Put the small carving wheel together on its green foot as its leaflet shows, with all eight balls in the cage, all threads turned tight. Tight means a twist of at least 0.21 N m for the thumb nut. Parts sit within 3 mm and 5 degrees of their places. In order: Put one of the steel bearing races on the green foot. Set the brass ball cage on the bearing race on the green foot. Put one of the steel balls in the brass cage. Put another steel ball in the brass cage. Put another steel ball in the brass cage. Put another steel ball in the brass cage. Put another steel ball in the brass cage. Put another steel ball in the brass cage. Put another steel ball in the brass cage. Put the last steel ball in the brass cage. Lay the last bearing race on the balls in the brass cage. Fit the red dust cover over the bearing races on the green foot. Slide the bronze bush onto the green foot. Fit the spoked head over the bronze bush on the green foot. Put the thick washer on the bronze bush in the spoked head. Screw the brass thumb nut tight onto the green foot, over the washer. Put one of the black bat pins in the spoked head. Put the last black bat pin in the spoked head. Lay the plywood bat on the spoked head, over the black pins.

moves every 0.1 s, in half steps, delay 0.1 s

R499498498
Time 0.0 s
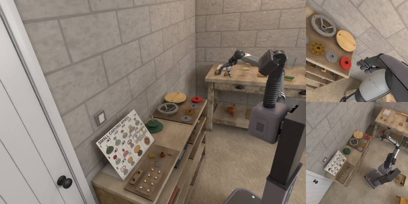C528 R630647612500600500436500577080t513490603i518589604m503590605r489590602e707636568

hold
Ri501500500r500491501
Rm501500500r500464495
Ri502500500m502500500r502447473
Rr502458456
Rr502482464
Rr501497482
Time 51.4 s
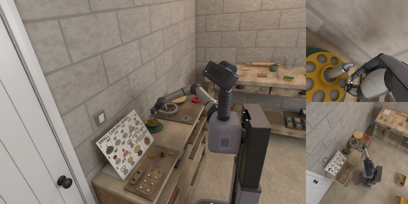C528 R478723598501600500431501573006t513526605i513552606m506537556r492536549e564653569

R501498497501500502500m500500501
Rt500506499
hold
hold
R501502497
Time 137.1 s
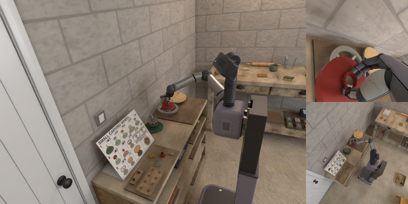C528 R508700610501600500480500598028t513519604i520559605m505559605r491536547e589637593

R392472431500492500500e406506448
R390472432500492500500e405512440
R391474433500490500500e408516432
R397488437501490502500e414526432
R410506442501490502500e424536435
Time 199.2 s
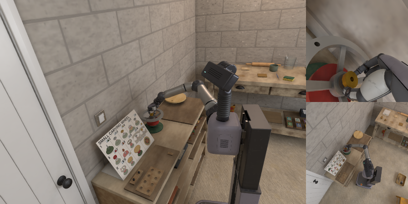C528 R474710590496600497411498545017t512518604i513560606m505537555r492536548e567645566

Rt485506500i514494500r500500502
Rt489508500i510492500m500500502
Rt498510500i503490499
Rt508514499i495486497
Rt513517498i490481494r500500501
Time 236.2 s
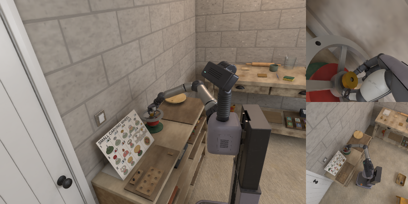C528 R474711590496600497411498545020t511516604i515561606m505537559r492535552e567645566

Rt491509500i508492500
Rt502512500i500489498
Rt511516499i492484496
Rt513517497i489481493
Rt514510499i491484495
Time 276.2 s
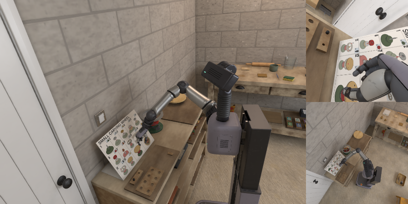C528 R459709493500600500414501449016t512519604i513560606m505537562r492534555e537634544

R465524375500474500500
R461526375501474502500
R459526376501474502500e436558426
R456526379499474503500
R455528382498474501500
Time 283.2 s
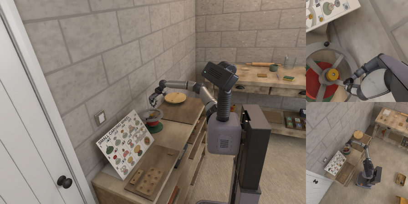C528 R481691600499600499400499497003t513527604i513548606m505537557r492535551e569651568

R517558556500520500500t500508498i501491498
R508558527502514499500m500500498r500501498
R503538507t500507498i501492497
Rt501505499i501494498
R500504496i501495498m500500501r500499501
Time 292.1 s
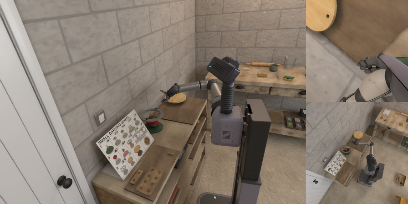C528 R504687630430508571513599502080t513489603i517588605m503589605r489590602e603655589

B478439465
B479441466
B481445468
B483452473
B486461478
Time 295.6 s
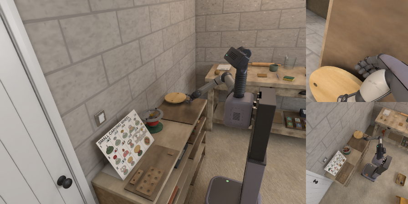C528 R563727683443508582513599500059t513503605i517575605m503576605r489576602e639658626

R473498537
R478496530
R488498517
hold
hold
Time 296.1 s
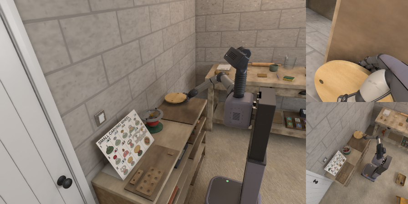C528 R557727691443508582514599500059t513503605i517575605m503576605r489576602e630657626

hold
Rt501506500i500494500m500494500r500494500
Rt502519500i500490500m500491500r500492500
Rt501519501m500491500
R499496498t503525496i500502500
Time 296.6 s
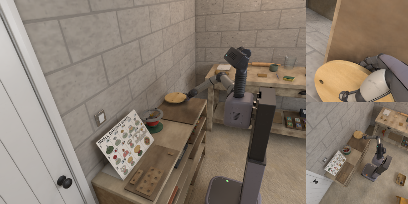C528 R557727691443509582514599500042t514514605i518570605m503569605r489570602e630657626

Rt504527491i500503500
Rt504526489i500495500m500497500
Rt504523486i500494500m500496500
Rt503519487m500494500
Rt503518483i500495499m501493499
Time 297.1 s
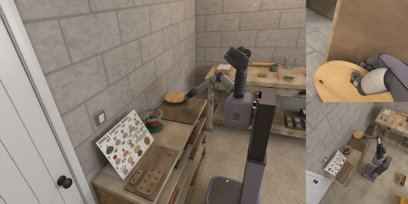C528 R557727691443509582514599500007t519548594i518569606m503567606r489569602e630657626

Rt503518481i500491499m501491498
Rt502517481i500488499m501489497r500499500
Rt502516483i500487499r500498500
Rm500488498r500497499
Rt502514485r500496499
hold
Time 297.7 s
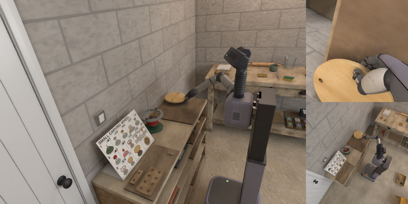C528 R557727691443509582515599499005t519553591i518571605m504570606r489569602e630657626

hold
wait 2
R501484497
R503472497
R503460497
R501454497r500499501
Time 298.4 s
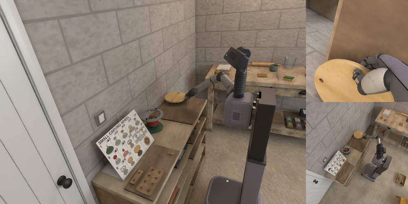C528 R557724691443509582515599499005t519552591i518571605m504570606r489569602e631655626

R499464498r501497501
Rr501496501
R499492498502500504500r501493500
R499494498r500492499
hold
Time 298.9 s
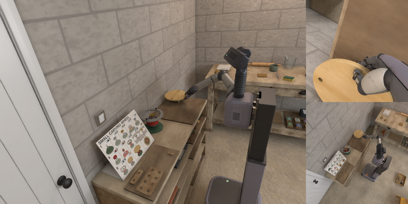C528 R557720691443509582515599499005t519552591i518571605m504570606r490569603e633653626

R501492497
R501478497e511498499
R502460495e520496500
R501438482e530486498
R499424463e535478495
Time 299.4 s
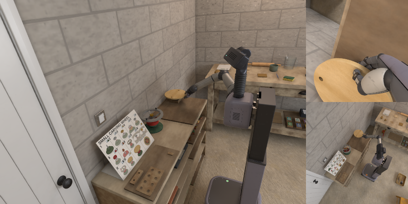C528 R557714690443509582514599499005t519552591i518571605m504570606r489568603e636652626

R495432436500498500500e537480494
R493448411e535490495
R490466395e527496497
R486474388501498502500e516494497
R481476386e503488497
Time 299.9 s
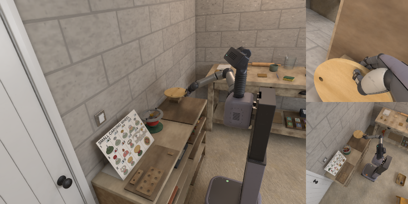C528 R556704674442510581515599499005t519552591i518571605m504569606r489568603e642649625

R477476387498498501500e485482496
R471476388e473474495
R467478390e457468493
R463480389500498500500e447464489
R460478393e436462485
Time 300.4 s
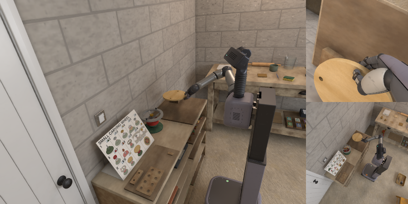C528 R551700650442511580516599498005t519552591i518571605m504569606r489568603e638644623

R456478395e430462481
R453478396498498501500e423464476
R447478399e419466471
R442478401e414468465
R437478406500498500500e413472458
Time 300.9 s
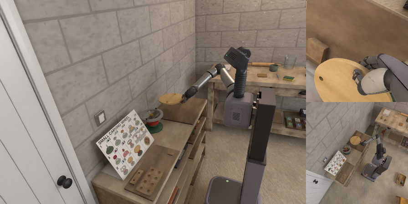C528 R541696627441513580517598497005t519552591i518571605m504569606r489568603e622635619

R434478407e413478454
R431478411500498500500e416484450
R427476412e419488447
R422478417498498501500e420494444
R420478420e423500441
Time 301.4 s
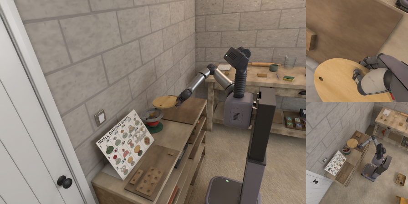C528 R526691607440514579519598496005t519552591i518571605m504569606r489568603e603631608

R417478424e426504439
R416478426501498502500e429510436
R412478428500498500500e432516432
R414482432
R420500440498496501500
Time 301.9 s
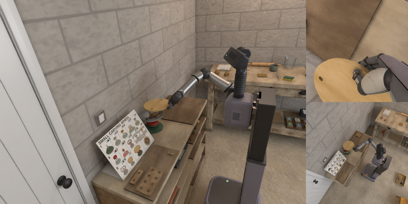C528 R507687591440516578520598495005t519552591i518571605m504569606r489568603e586632593

R433518449
R456534467
R479538483
R496528495
hold
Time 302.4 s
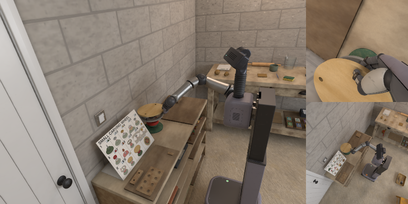C528 R495694583439517577521598495005t519552591i518571605m504569606r489568603e575639581

hold
hold
hold
hold
hold
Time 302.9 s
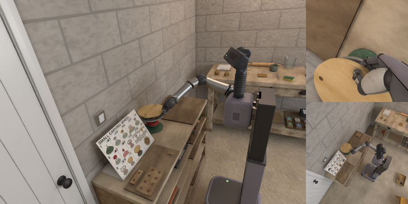C528 R495694583439517577521598495005t519552591i518571605m504569606r489568603e575639582

R504498498
hold
R504498498
hold
hold
R502498499504498500500
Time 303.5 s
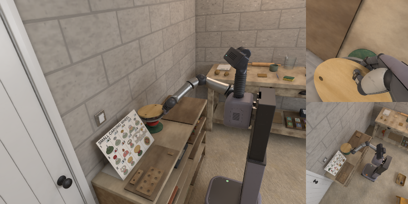C528 R495695583439517577521598495005t519552591i518571605m504569606r489568603e576639582

R503502497507498497500
R503508497e494510496
R503512497e493514499
R501508497503500501500
hold
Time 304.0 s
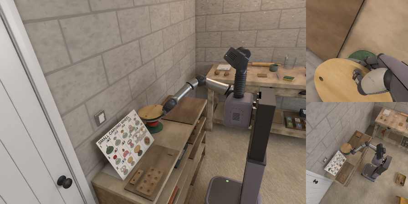C528 R495697583439516577523597498005t519552591i518571605m504569606r489568603e575641581

hold
R503498497
hold
hold
hold
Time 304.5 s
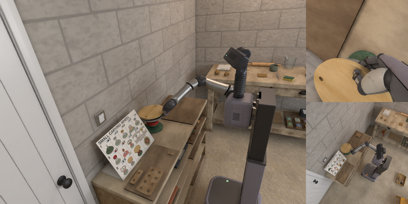C528 R495697583439516577523597498005t519552591i518571605m504569606r489568603e574641581

R501498497
R501502497
R501506497
R501510497
hold
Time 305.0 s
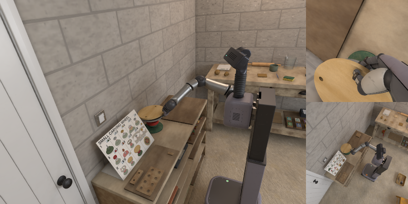C528 R495698583439516577523597498005t519552591i518571605m504569606r489568603e574642581

R504502498
hold
R502498499
hold
R501498497
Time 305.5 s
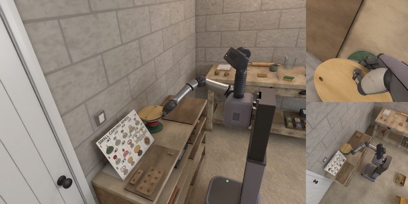C528 R495699583439516577523597498005t519552591i518571605m504569606r489568603e574642581

hold
Rt500502499i499500500m500501499r500501499
Rt497483507m499502498
Rt498482508m499503498
Rt498479508i500497500m499502498
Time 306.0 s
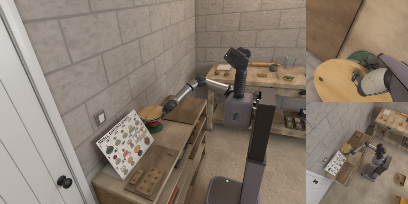C528 R495699583439516577523597498013t518545595i517572605m503570605r489569602e574642581

R502500499499500498500t497479505i501498500m500502499
Rt497481503i501497500m500502501r500499500
Rm501501502
R501500497t499494500m501499502
Ri501498501m501499502
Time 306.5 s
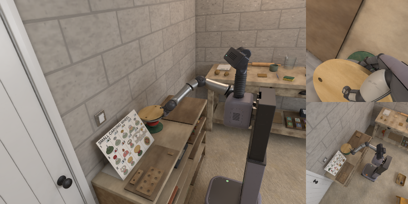C528 R495699583439516577523597498039t515518602i518571605m503569605r489568602e574642581

Ri500498501m501501502
Ri500499501m500503501r500500501
Ri499500499m499504499r500501501
Ri498501499m498505498
Ri498503498m498505497
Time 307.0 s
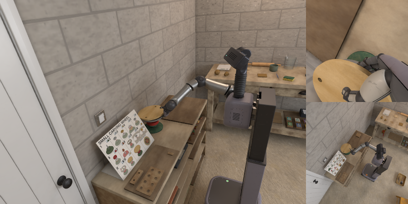C528 R495699582439516577523597498040t514517601i518571606m504569606r489568603e574642581

Ri498501498m498505497
Ri500500499r500499499
Ri502497500m500502500r500498499
R505498498i503495502m502499502r500497498
R511498495i503495502m503495502r501496499
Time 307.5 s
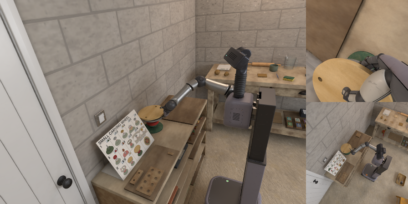C528 R495699583439516577523597498042t514517601i517572604m502571603r489569602e574642581

R516500493i503495501m503495502
R520500491i501496501m502496502r500498501
R518502492i499499501m500499502r500501502
R518504492i496501500m498502501r499502501
R516508493i496504499m496505499
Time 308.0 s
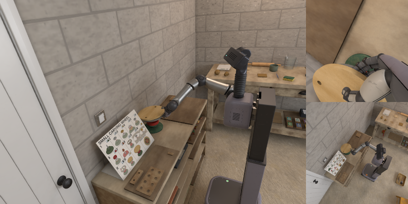C528 R499700581439516577523597498038t514517601i519569607m505567607r490566603e575641581

R515510493i495505498m495505498r500502499
Ri497505498m496505497
R505504498i500501499m501500499
R503500497i503498500m503498500r501498500
Ri503497501m503497501r501495500
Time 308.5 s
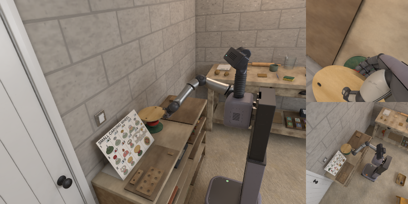C528 R501702581439516577523597498043t514517601i516573604m502572605r490570602e575641582

Rm502496501r501494500
Rm502494500r500493500
Rm501497500
R504498498t498491503i500501500m499504500r499508500
R509502496t498480503i500510500m499515499r499517500
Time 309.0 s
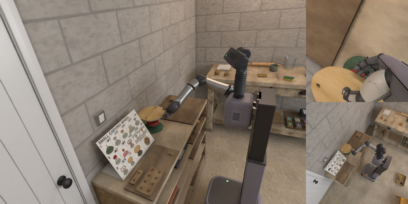C528 R501702580439516577523597498040t514516601i517572605m504568606r490565602e575641582

R516504493t499482503i500512500m499518499r500520499e501502508
R529504487t500485500i500509500m499516498r500515499
R543500483i500505500m500507500r500506499
R560490477m500500501r500501500
R574478471t500499500i500501500r500499500e524464513
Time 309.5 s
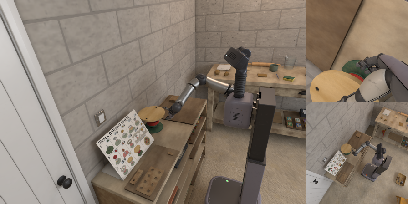C528 R508702578439516577523597498080t513493604i517585605m503588605r489587602e577638584

R582468467e528460514
R582464467m500499500e529462511
R570466470e525466506
R555472477e520474504
R533484485
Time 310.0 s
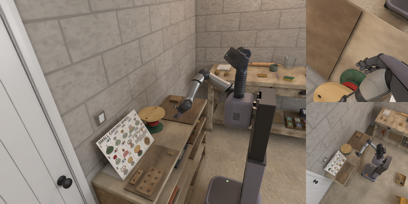C528 R523696572438516577523597498080t513493604i517585605m503586606r489586602e582631586

R515492493
hold
hold
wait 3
R499502498
hold
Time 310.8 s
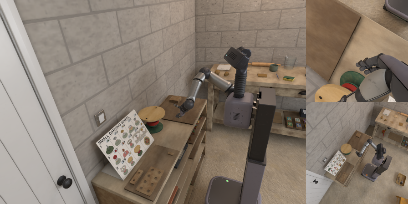C528 R526694571439516577523597498080t513493604i517585605m503586606r489586602e584629587

hold
hold
hold
hold
hold
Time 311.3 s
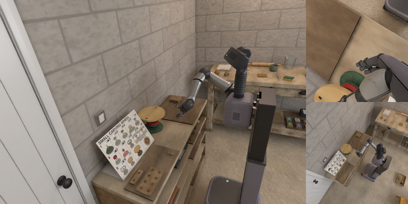C528 R526695571439516577523597498080t513493604i517585605m503586606r489586602e583629586

hold
hold
hold
hold
hold
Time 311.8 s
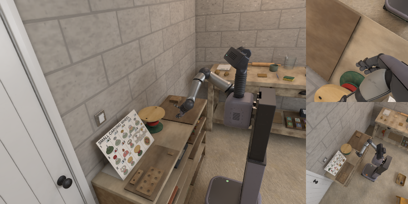C528 R526695571439516577523597498080t513493604i517585605m503586606r489586602e583629586

done
